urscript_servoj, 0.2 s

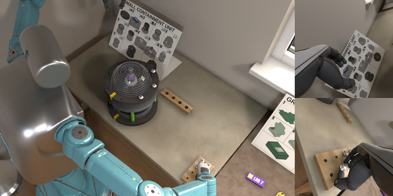R joints 81 78 -102 72 140 -41 -78, 473 -508 757, 0 0 -100, 75 66 0, 15, tips 17 26 107, 17 68 107, 7 43 74. L joints 128 56 -93 90 94 -75 19, 580 299 1122, 0 0 -100, -96 29 0, 49, tips 16 -15 124, 21 -79 125, 4 -79 125. Torso joints 232. Base. Camera 9 -752 2050, 34 46 -82, 81 -59 0
servoj([1.4205, 1.3667, -1.7861, 1.2627, 2.4438, -0.7158, -1.3654]) # right
rq_move(215) # right
set_thumb([0.017, 0.026, 0.107]) # right
set_index([0.017, 0.068, 0.107]) # right
set_middle([0.007, 0.043, 0.074]) # right
servoj([2.2413, 0.9846, -1.6195, 1.5766, 1.6387, -1.3039, 0.3351]) # left
rq_move(125) # left
set_thumb([0.016, -0.015, 0.124]) # left
set_index([0.021, -0.079, 0.125]) # left
set_middle([0.004, -0.079, 0.125]) # left
set_torso([0.232])
set_base([0.000, 0.000, 0.0000])

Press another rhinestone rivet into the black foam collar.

servoj([1.4106, 1.3619, -1.7841, 1.2569, 2.4522, -0.7112, -1.3748]) # right
rq_move(216) # right
set_index([0.017, 0.067, 0.108]) # right
rq_move(124) # left
set_index([0.021, -0.078, 0.125]) # left
set_middle([0.004, -0.078, 0.125]) # left
set_base([0.000, 0.000, 0.0004])
